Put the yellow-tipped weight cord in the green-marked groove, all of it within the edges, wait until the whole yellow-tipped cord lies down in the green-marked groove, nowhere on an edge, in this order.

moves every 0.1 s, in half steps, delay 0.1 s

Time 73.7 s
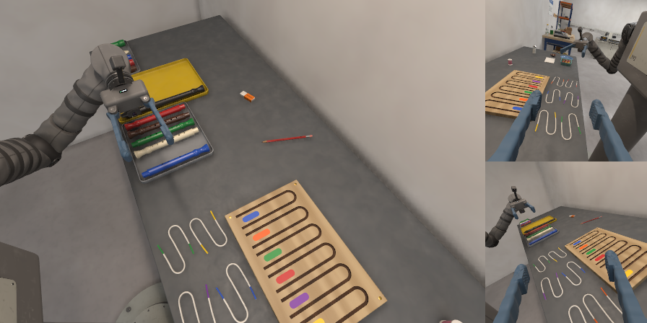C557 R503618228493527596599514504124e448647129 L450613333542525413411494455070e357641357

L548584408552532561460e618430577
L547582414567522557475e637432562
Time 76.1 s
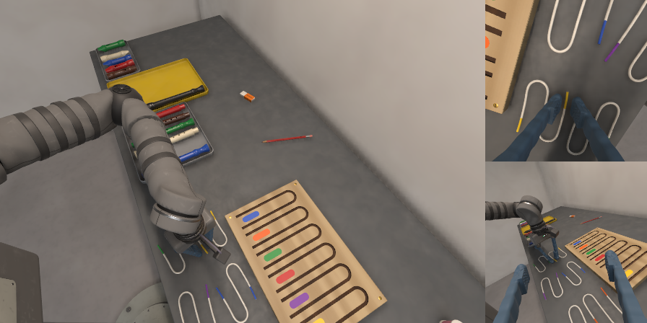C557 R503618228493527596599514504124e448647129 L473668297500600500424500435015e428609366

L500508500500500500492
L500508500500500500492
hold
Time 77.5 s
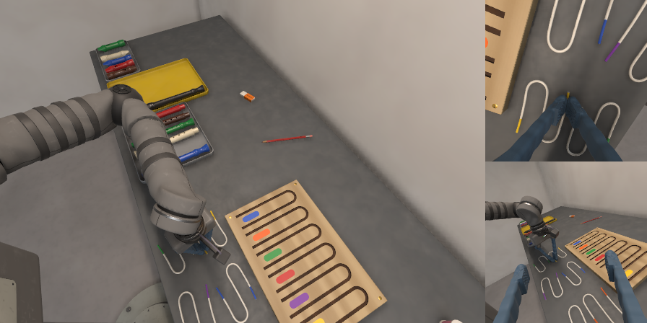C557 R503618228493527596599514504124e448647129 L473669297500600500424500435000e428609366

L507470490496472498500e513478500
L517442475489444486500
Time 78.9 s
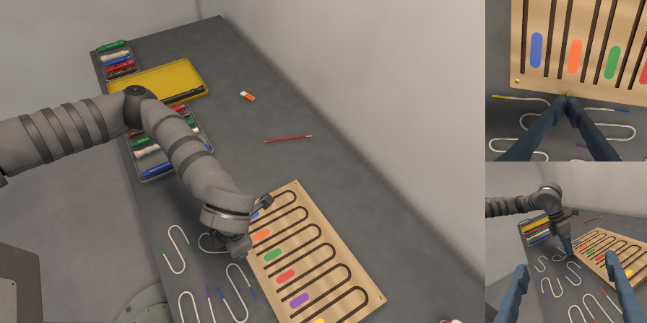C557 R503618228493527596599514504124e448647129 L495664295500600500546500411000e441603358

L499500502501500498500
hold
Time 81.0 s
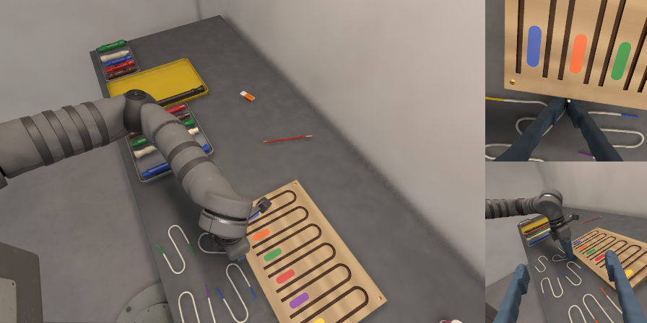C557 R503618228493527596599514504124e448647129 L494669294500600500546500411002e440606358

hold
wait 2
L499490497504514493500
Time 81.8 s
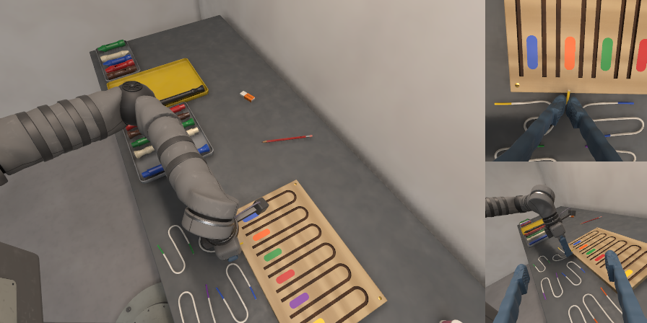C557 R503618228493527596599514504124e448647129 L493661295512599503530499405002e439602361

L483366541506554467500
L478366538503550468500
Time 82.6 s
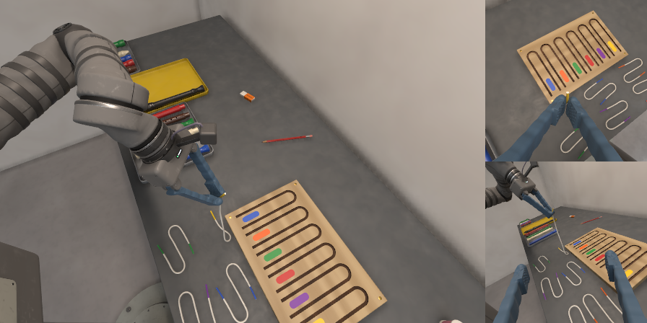C557 R503618228493526596599514504124e448647129 L488614308546588487473500404002e411580381

L498368512492530480500
L511378501491528482500
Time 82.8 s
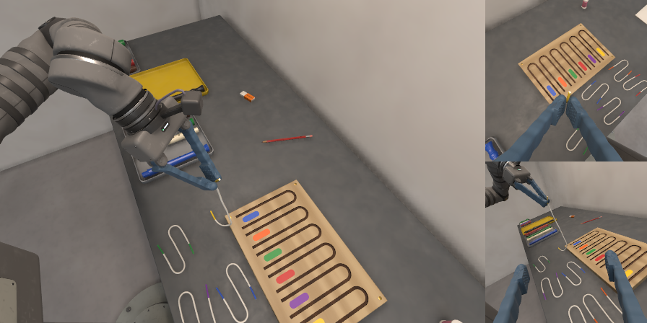C557 R503618228493526596599514504124e448647129 L487603310550584480463500407002e405577383

L523392490492526485500
L542420472491524486500
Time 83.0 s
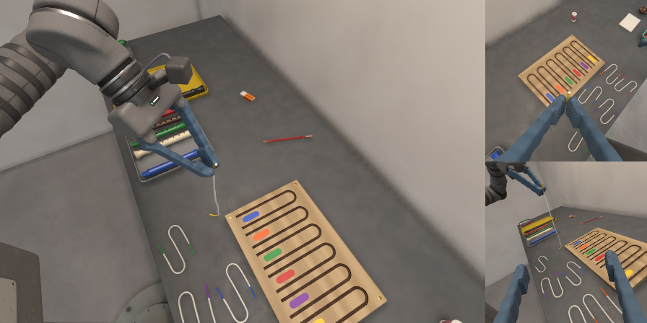C557 R503618228493527596599514504124e448647129 L488592310553581474455500411002e403575383

L555444454492520489500
L566472437494518490500
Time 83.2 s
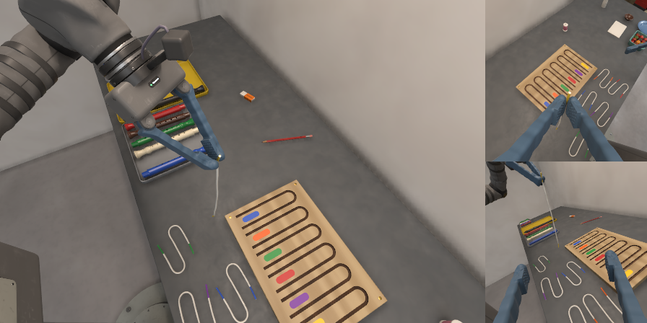C557 R503618228493527596599514504124e448647129 L491585307553578468449500414002e405573383

L571488429494516490500
L570498430496512491500
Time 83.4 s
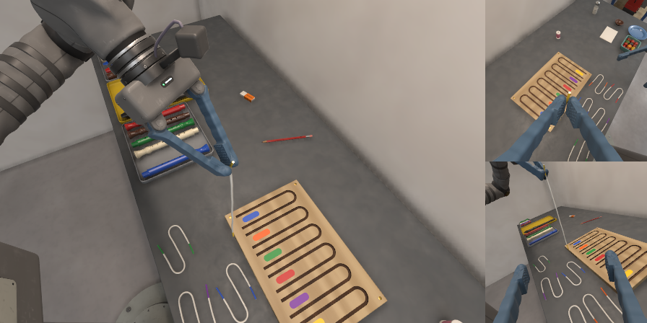C557 R503618228493527596599514504124e448647129 L497582302553577464444500417002e412572381

L563500440495510493500
L551500459
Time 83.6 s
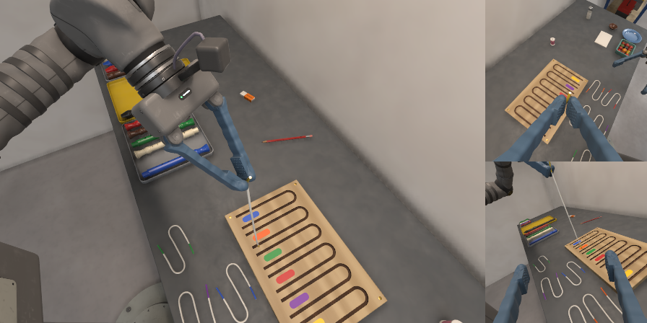C557 R503618228493527596599514504124e448647129 L504582296554575461441500419002e419573378

L539500477497504496500
L523500490
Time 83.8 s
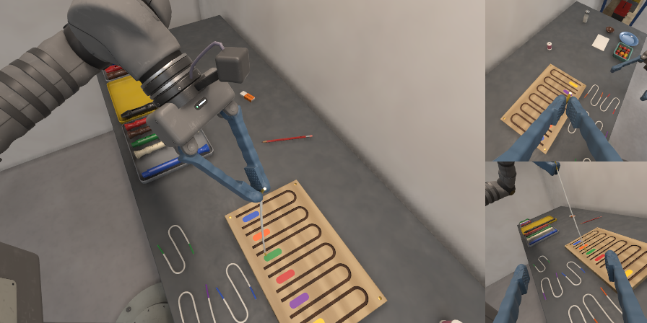C557 R503618228493527596599514504124e448647129 L508582292554574459439500420002e424573375

hold
hold
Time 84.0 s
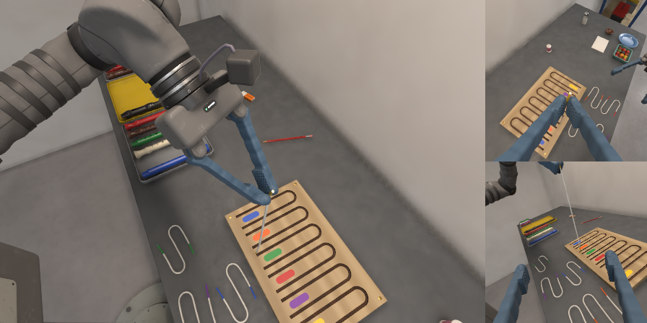C557 R503618228493527596599514504124e448647129 L510582291554573458439500421002e426574374

L500500500
hold
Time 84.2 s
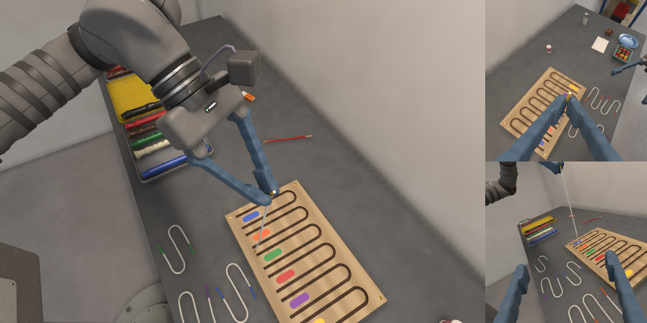C557 R503618228493527596599514504124e448647129 L510582291554573458439500421002e426574374

hold
hold
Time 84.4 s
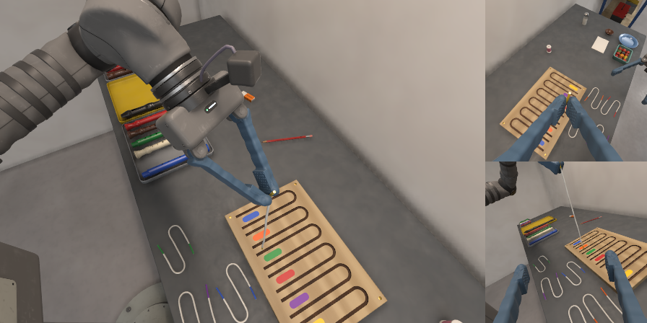C557 R503618228493527596599514504124e448647129 L510582291554573458439500421002e426574374

hold
hold
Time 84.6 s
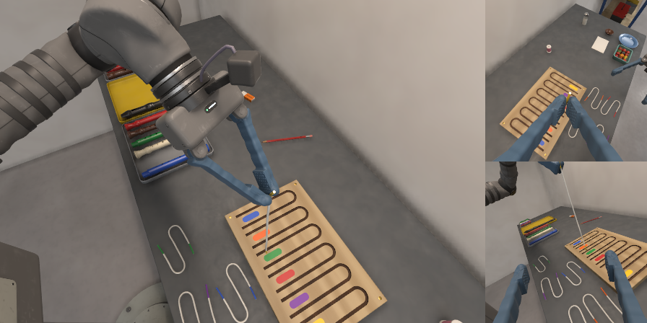C557 R503618228493527596599514504124e448647129 L510582291554573458439500421002e426574374

hold
hold
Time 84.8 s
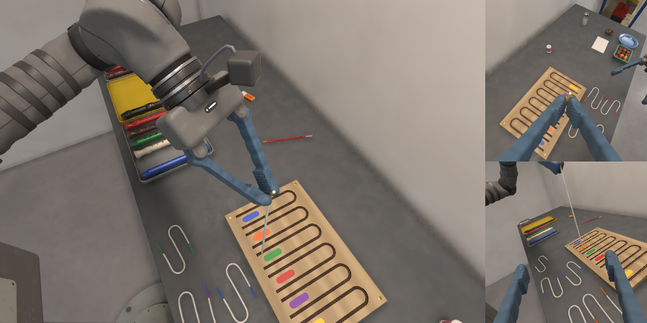C557 R503618228493527596599514504124e448647129 L510582291554573458439500421002e426574374

hold
hold
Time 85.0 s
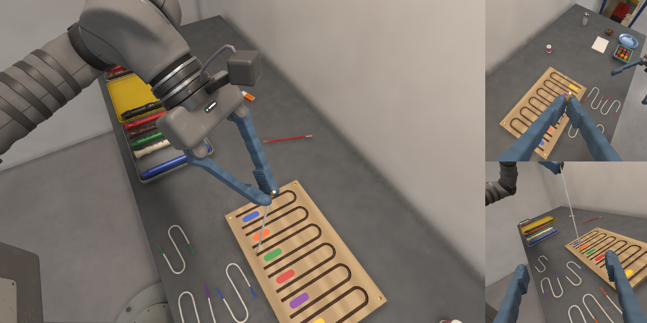C557 R503618228493527596599514504124e448647129 L510582291554573458439500421002e426574374

hold
hold
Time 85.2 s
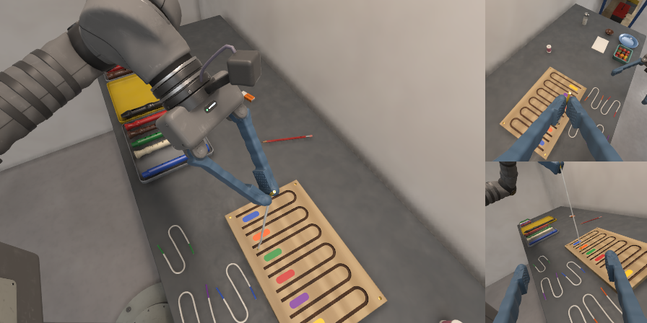C557 R503618228493527596599514504124e448647129 L510582291554573458439500421002e426574374

hold
hold
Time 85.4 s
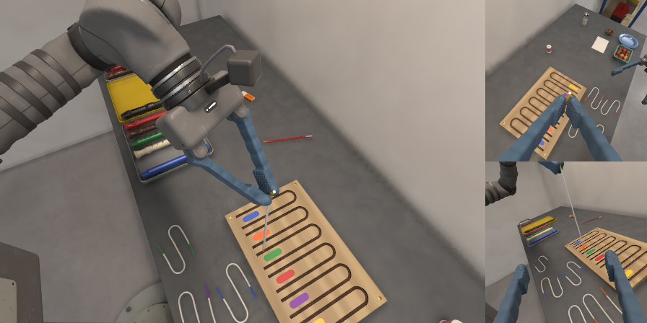C557 R503618228493527596599514504124e448647129 L510582291554573458439500421002e426574374

hold
hold
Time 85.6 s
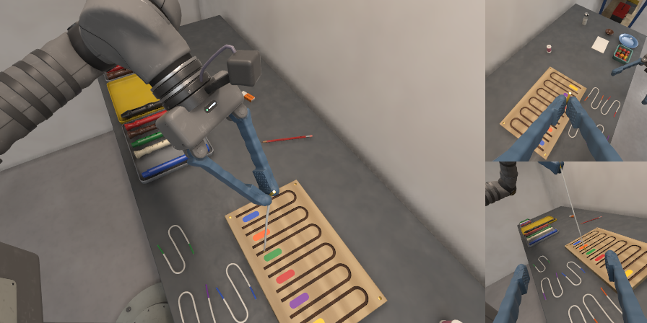C557 R503618228493527596599514504124e448647129 L510582291554573458439500421002e426574374

hold
hold
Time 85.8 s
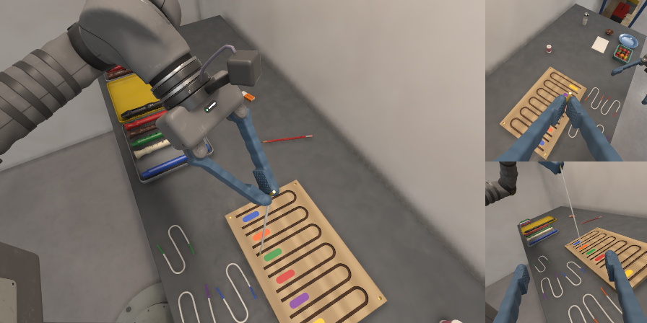C557 R503618228493527596599514504124e448647129 L510582291554573458439500421002e426574374

hold
hold
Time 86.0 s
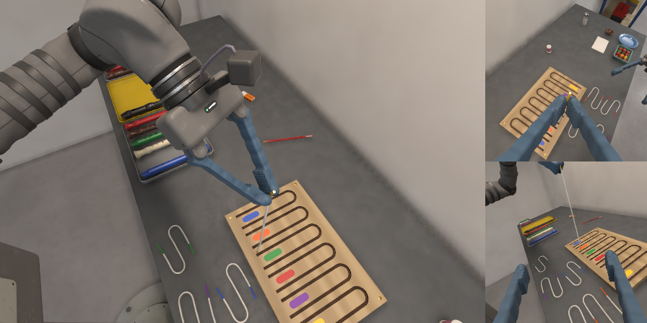C557 R503618228493527596599514504124e448647129 L510582291554573458439500421002e426574374

L499516502
L501530503
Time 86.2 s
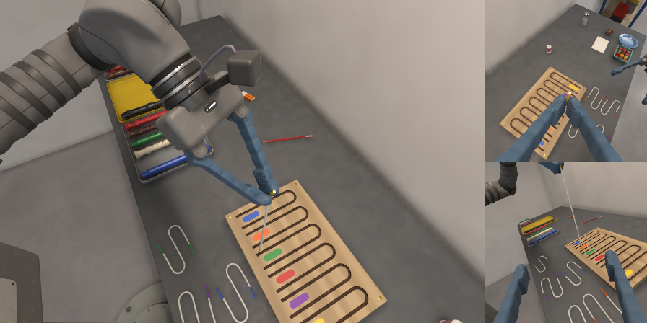C557 R503618228493527596599514504124e448647129 L510582291554573458439500421002e426574374

L504530505
L510516507
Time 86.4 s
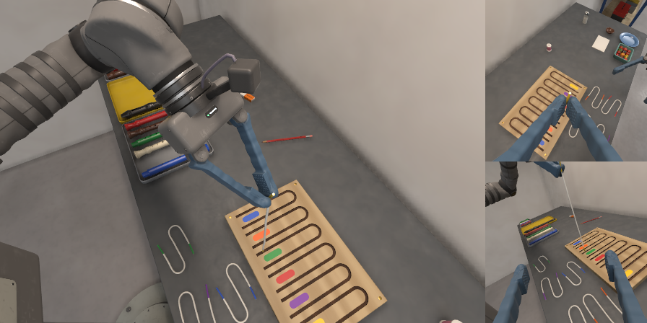C557 R503618228493527596599514504124e448647129 L510585291554573458439500421002e426575374

L515506510
L520504510
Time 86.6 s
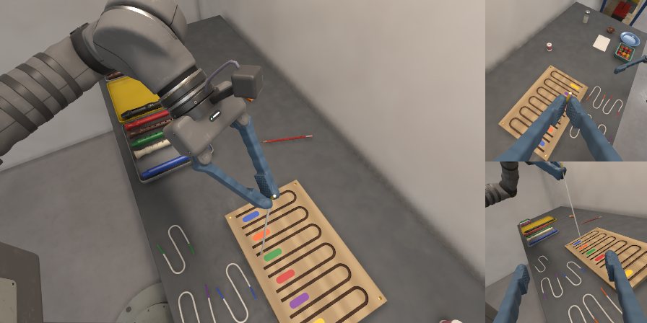C557 R503618228493527596599514504124e448647129 L511587292554573458439500421002e425577374

L525506513
L530510516
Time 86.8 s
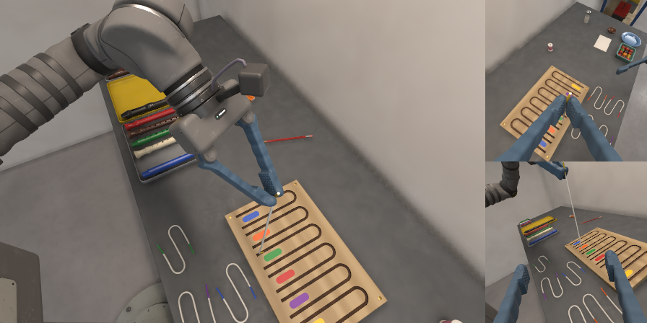C557 R503618228493527596599514504124e448647129 L513587293554573458439500421002e426577374

L536514518500502500500
L541522521500506500500
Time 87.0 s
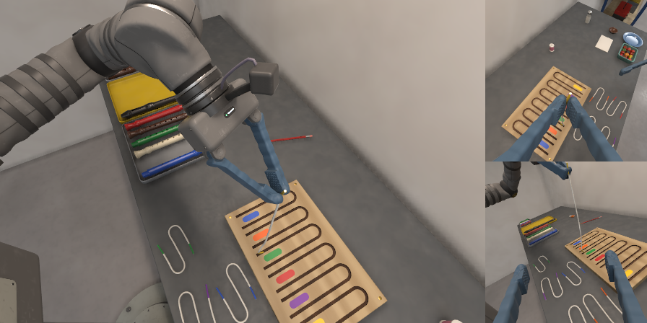C557 R503618228493527596599514504124e448647129 L515588295554573458439500421002e426577374

L546534524500510500500
L550546526502512501500
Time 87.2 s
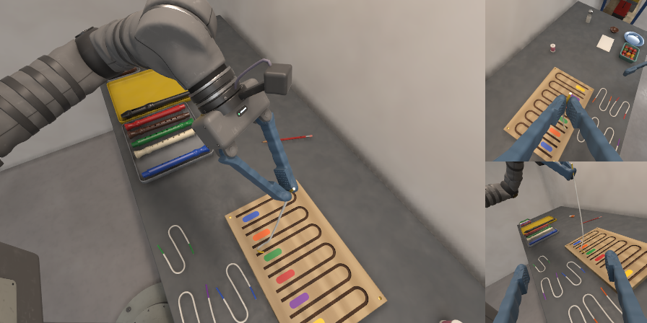C557 R503618228493527596599514504124e448647129 L519590296553573457437500422002e427578373

L553556528502514501500
L553560528502516501500
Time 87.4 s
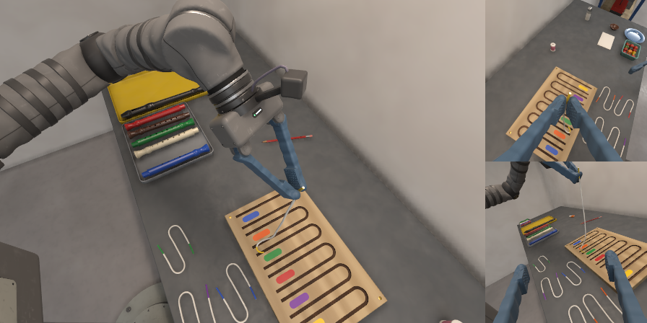C557 R503618228493527596599514504124e448647129 L524594299551574455434500425002e428580372

L554564530502516501500
L554562530500516500500
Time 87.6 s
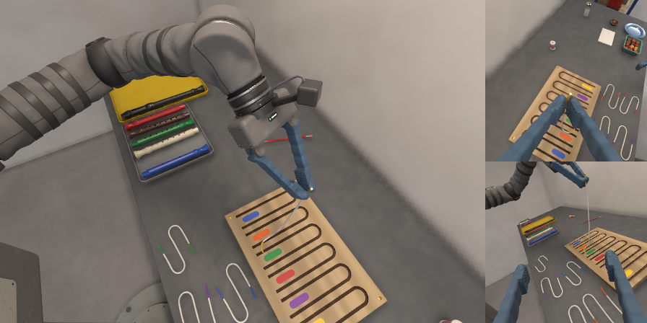C557 R503618228493527596599514504124e448647129 L528600301548574453430500428002e430582371

L555564528501516498500
L557564529503516499500
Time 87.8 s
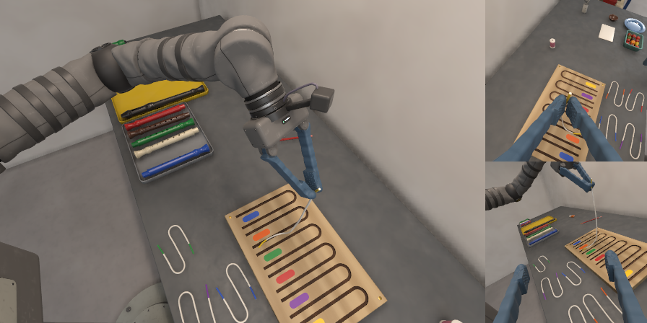C557 R503618228493527596599514504124e448647129 L533605304545574450426499432002e432584370

L555562528503514499500
L553562528502514501500
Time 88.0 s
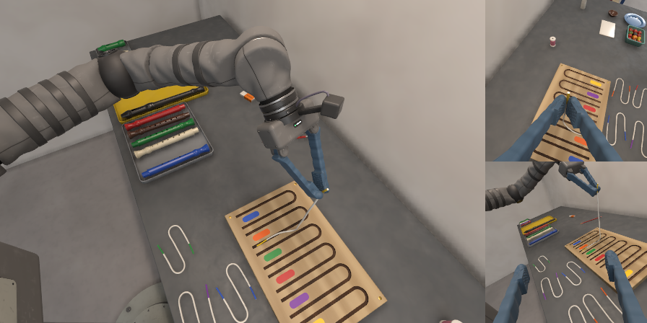C557 R503618228493527596599514504124e448647129 L538611306543574449423500436002e435587367

L548560525502514501500
L547554522502512501500
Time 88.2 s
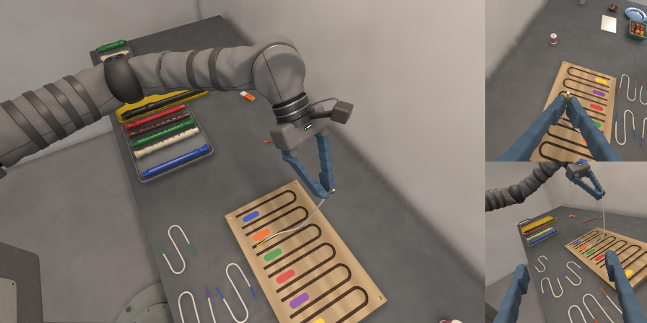C557 R503618228493527596599514504124e448647129 L543616309540575447420500440002e438588365

L544546511503510499500
L541542499503512499500
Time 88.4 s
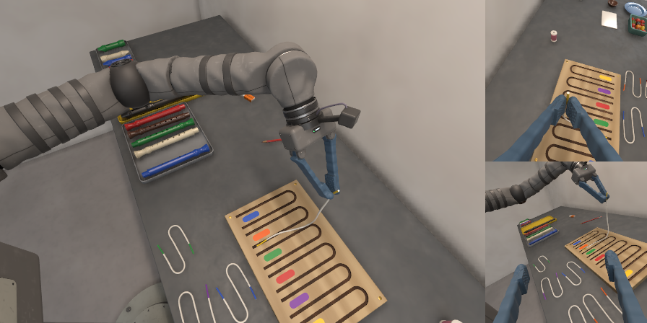C557 R503618228493527596599514504124e448647129 L547621310537575446418500443002e441589362

L535538484504518500500
L528538472507526504500
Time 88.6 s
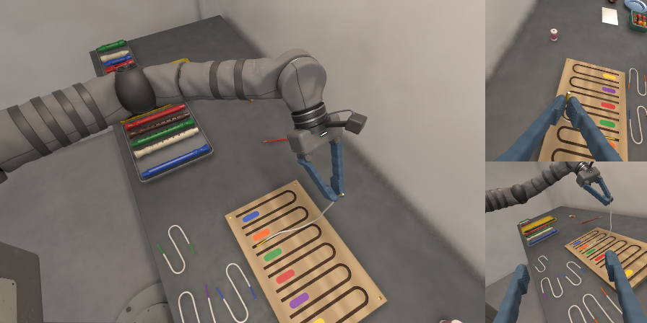C557 R503618228493527596599514504124e448647129 L550624310535575444416500446002e445589358

L514536455509532505500
L501536446511534506500
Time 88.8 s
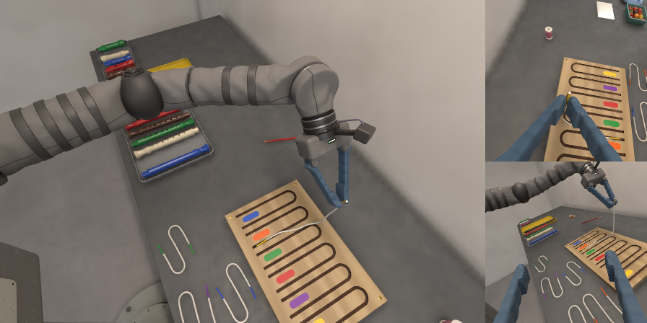C557 R503618228493527596599514504124e448647129 L553628307530577443411500454002e450588353

L483536446512534504500
L466536453512534504500
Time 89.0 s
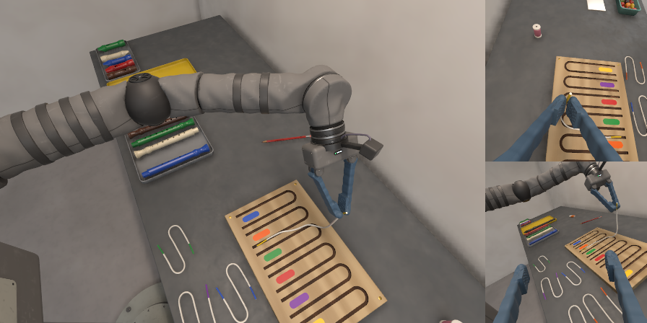C557 R503618228493527596599514504124e448647129 L553631302522579443407500463002e454587347

L451536464510536503500
L443536475510538503500
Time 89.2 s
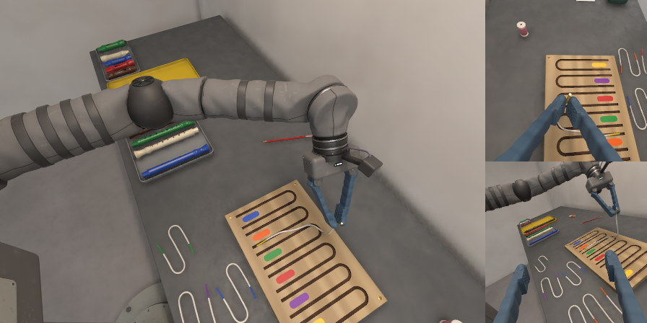C557 R503618228493527596599514504124e448647129 L549634298516581444404500473002e456587345

L443536484514542503500
L444538491521548502500
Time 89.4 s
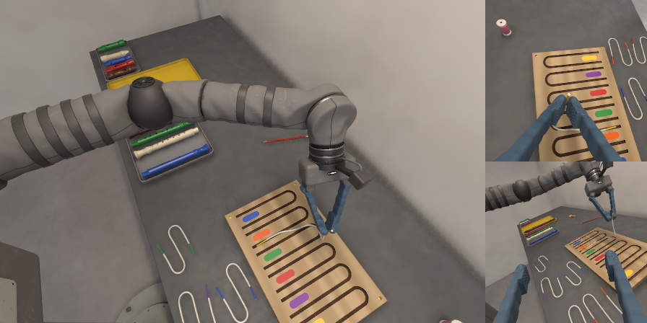C557 R503618228493527596599514504124e448647129 L544637296509583445401501485002e456587345

L451538490527558500500
L458538490530564500500
